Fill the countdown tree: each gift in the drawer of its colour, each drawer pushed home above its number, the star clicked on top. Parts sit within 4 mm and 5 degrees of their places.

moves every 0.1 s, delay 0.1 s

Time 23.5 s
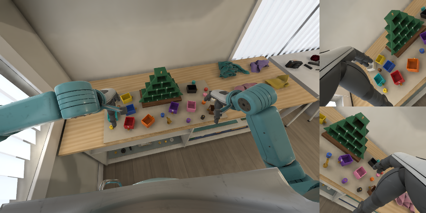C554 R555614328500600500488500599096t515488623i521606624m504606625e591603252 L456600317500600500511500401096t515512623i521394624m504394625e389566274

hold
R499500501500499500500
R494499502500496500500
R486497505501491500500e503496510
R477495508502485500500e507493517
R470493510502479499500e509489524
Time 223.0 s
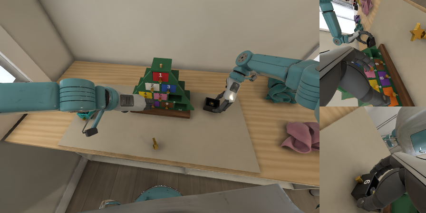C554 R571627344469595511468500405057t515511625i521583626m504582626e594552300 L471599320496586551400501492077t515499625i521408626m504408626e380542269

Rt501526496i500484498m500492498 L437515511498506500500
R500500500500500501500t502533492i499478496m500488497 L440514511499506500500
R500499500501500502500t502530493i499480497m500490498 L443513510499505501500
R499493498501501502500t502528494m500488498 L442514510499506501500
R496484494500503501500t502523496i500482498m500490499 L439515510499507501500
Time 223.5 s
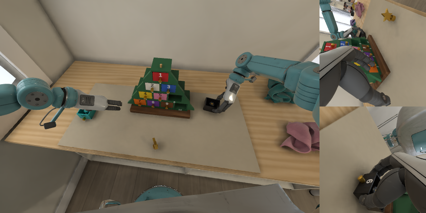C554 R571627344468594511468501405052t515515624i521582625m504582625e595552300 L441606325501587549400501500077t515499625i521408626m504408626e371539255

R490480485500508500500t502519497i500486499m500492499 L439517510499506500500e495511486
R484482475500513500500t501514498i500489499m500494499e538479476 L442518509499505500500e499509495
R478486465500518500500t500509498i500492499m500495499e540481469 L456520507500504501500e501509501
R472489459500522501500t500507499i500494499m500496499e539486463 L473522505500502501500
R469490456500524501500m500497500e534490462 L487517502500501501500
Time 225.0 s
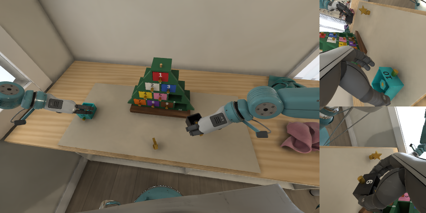C554 R536611304490593535405501469053t515513624i521581625m504581625e624538273 L408619330505588547401500511077t515499625i521408626m504408626e370547250

R473493507500514500500
R471492513500516500500
R469491518500517501500
R470490521500516501500
R473491523501515501500
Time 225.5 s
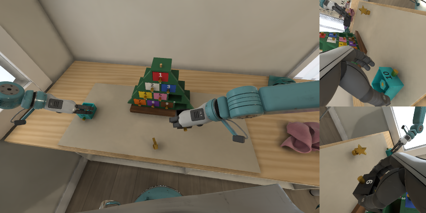C554 R521607309499593536400501495053t515512624i521581625m504581625e614542286 L408619330505588547401500511077t515499625i521408626m504408626e370547250

R481493523501511501500
R491496521500507501500
R497498514500503500500
hold
R500500501
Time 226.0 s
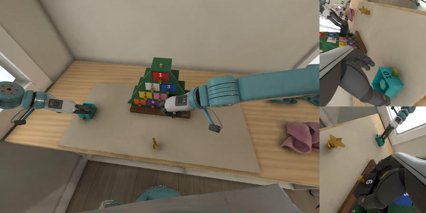C554 R513604319505593536401500513053t515512624i521581625m504581625e605543295 L408619330505588547401500511077t515499625i521408626m504408626e370547250

hold
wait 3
L499500500
hold
Rt500514499i500492500
hold
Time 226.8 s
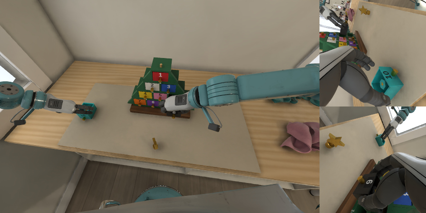C554 R513604320505593536401500513053t515512624i521581625m504581625e605543295 L407619330505588547401500511077t515499625i521408626m504408626e370547250

hold
R501500503501500502500
R501501506502499503500
R502501511e502497498
R502500516e499493501
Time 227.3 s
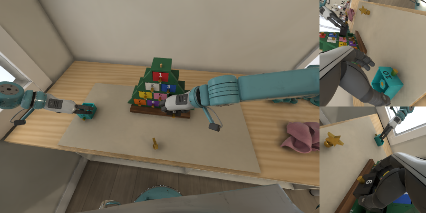C554 R513604321503593537401498512053t515513625i521581626m504581625e606544294 L407619330505588547401500511077t515499625i521408626m504408626e370547250

R502499519e498494502
R502500520e498494503
R502500519
R502500516
R501499509t500516498i500490499
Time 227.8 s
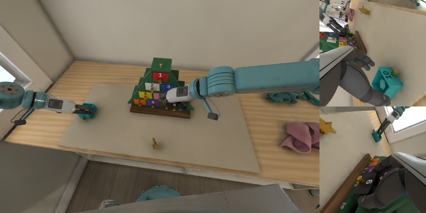C554 R515605331502593538401498512053t515513625i521581626m504581625e605540295 L407620330505588547401500511077t515499625i521408626m504408626e370547250

hold
R500500500
Rt500515498
Rt500511499i500493499m501496500 L500502500t500499500i500502500m500502500
R500500501t500504500i500498500m500499500 L501513500t500493500i500508500m500508500
Rt500499500i500501500m500501500 L501524500t500490500i500511500m500511500
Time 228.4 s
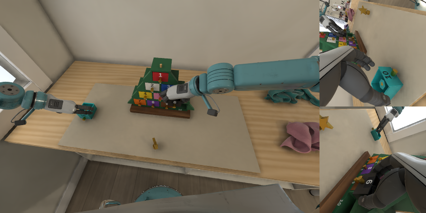C554 R515604333502593538401498512053t515512625i521581626m504581625e604540296 L407620331505588547401500511075t515499625i521409626m504409626e370547251

Rt500499500i500501500 L501520500t500490500i500510500m500510500
Rt500498500i500502500m500502500 L500510500t500497500i500504500
Rt500498500i500502500m500503500 L500503500t500498500i500503500
Rt500495500i500505500m500506500 Lt501490499i500507499m500504499
Rt500491500i500509500m500509500 L500500500501500500500t501476497i499515498m500508498
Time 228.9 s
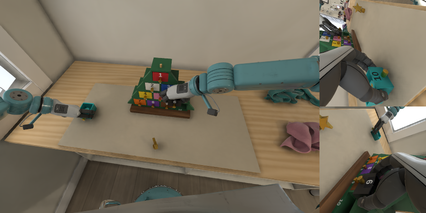C554 R515604333502593538401498512060t515509625i521584626m504584625e604540296 L408627331505588547401500511056t515490625i521420626m504419626e371551252

R500501498 L500498499502500500500t502467493i499521496m500512497
R498502485 L503490499t502471495i499518497m501510498
R498503472 L507483499t502474495m501511498
R506505470 L505487499t501480497i500515498m500509498
R516507474 L505494499t500485498i500511499m500507499
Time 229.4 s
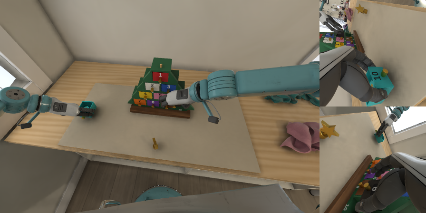C554 R515606324502592538401497512076t515501625i521592626m504592625e607543293 L410622330505587548401500511052t515488625i521421625m504421625e370549250

R524508482 L517495497t500489499i500508499m500506499
R525507489 L534492495t500491499i500506499m500504499e500493503
R517504500 L548493493t500492499i500505499e502491508
R507501510 L556495492t500492500e506493515
R503500517 L559498491t500489500i499506500e509492521
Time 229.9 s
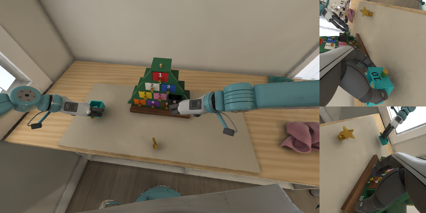C554 R525608321502592538401497512076t515501625i521592626m504592625e615543286 L429620327505587548401500511054t515490624i521421625m504421625e371546254

R502500518 L559499490501501499500t501487499i499507499m500505499e513490527
R502500516 L556499491t501484498i500509499e517486531
R502500513 L551499491t501483498i500510499m500506499e520488531
R501500508 L545499492t500485498i500509499e519496526
L541499493t500486499e517506520
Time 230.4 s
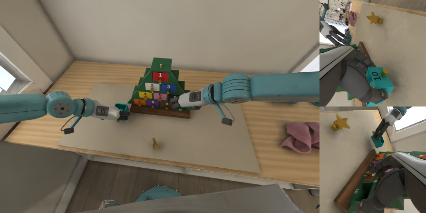C554 R526609328502593538401497512076t515501625i521592626m504592625e613542287 L457619323506587550401500512053t515489624i521421625m504421625e380540269

R499500495 L537500494500500500500t500488499i500508499m501505499
R500500487500501500500 L534499495t500489499i500507499
R506499482498503501500 L534499495m500504499
R516498483495506501500 L537499494t500490499
R532498490490512502500 L543500493i499506500
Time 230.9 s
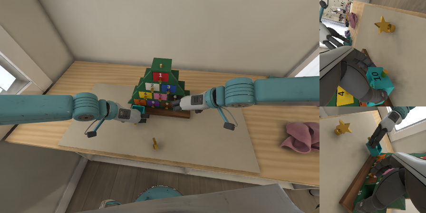C554 R527608323503593536401497515076t515501625i521592626m504592625e615543285 L475619320506587549401500512054t515490624i522421625m504421625e386547275

R546498498485518503500 L549499492
R554497503482521504500 L554499492501501500500t501487499
R555497506482522506500 L557499492
R548498505485518506500 L555499492t500488499i500507499
R538498504490513504500 L550499493e543512516
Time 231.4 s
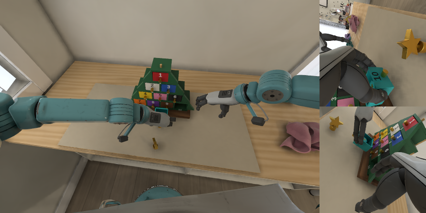C554 R553607321502600507412498548076t515501625i521592626m504593625e627539268 L503619316506586550401500513054t515489624i521421626m504421625e404560285

R522499502495507502500 L541499497
L533500502t500489499
L522500508
L512500511
L504499509
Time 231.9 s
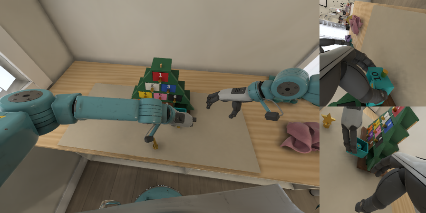C554 R560607322499600501417499555076t515501625i521592626m504593625e630539261 L521618317506586550401500513054t515490624i521421625m504421625e423563291

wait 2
L500500500
hold
L501500502501501499500
L502500505502502498500
L502500510502502499500
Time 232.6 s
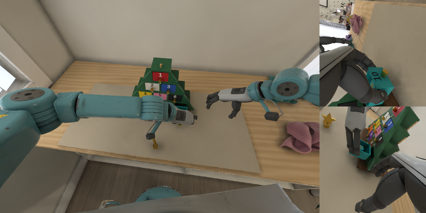C554 R560607322500600501417499555076t515501625i521592626m504593625e630539261 L522618319507586551401500514054t515490624i521421625m504421625e424562291

L502500515
L503499519
L503499520
L503500519
L502500517
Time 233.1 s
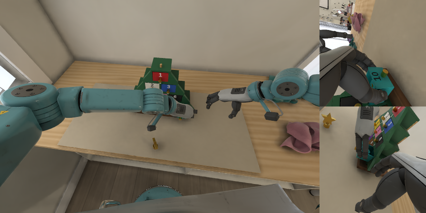C554 R560607322500600501417499555076t515501625i521592626m504593625e630539261 L523618327509585552401501515054t515490624i521421625m504421625e427560293

L501500510
hold
hold
hold
L500500501t500494500i500503500m500502500
Lt501500500i500501500m500501500
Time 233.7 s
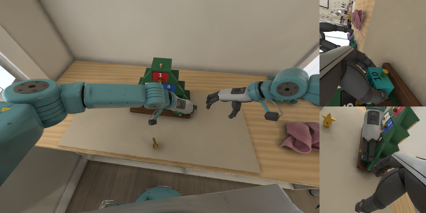C554 R560607322500600501417499555076t515501625i521592626m504593625e630539261 L523618332509585552401501515054t515490624i521421625m504421625e429558294

Lt500501500i500499500m500499500
Lt500501500i500498500m500498500
Lt500502500i500497500m500497500
Lt500503500i500497500m500497500
Lt500507500i500491500m500491500
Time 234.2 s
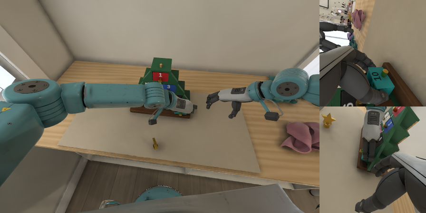C554 R560607322500600501417499555076t515501625i521592626m504593625e630539261 L523618332509585552401501515058t515492624i521419626m504419625e429558294

L500501498t500507500i500490500m500490500
L498503485t500504500
L493505473
L485507472
L477508480
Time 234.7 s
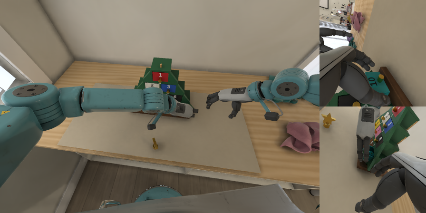C554 R560607322500600501417499555076t515501625i521592626m504593625e630539261 L522619326509585552401501515076t515499624i521408626m504408625e426561292

L473508489
L473507496e476498493
L484504505e487494498
L496501512e500492503
L502500516e507492505
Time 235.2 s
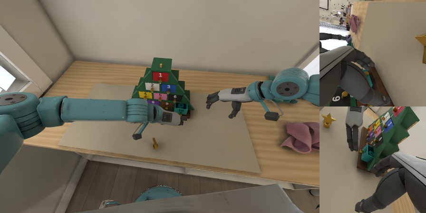C554 R560607322500600501417499555076t515501625i521592626m504593625e630539261 L510623321509585552401501515076t515499624i521408626m504408625e414563288

L503499518e508491505
L502500516e507492505
L502500513e506494504
L501500508e504497503
Le501499501
